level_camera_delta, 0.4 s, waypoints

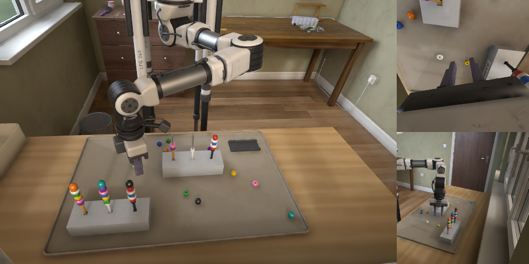R -148 503 451, 0 100 0, 44 0 -90, 32. Base. Camera 1366, 3 63 77, 100 -5 0

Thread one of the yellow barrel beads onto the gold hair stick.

R475531482499500500500 B500500500
